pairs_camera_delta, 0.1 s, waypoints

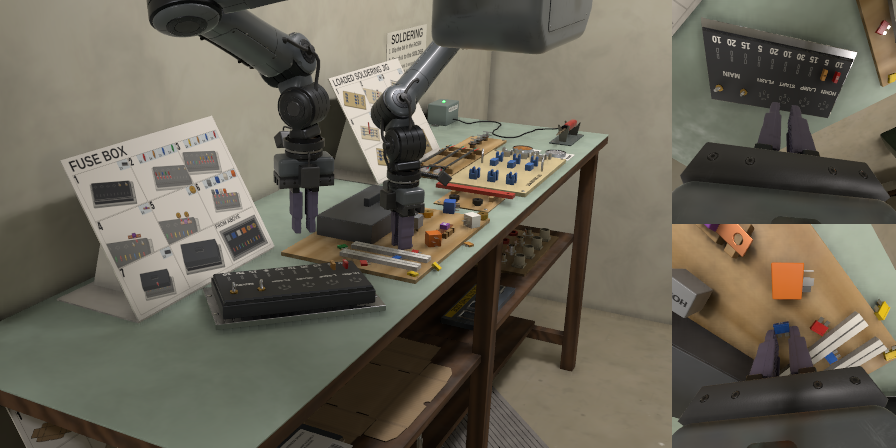R 136 36 1824, -1 94 33, 42 30 -86, 18. L -56 0 1522, -1 95 32, 96 -8 27, 14. Base. Camera 649, 1 -95 -33

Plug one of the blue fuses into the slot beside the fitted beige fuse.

R: position x=-1 y=-9 z=-5 grip=-4 | L: position x=+7 y=-1 z=+1 rotation rx=+1.5 ry=-0.6 rz=-2.8 | base forward=+0 left=+0 turn_left=+0.0
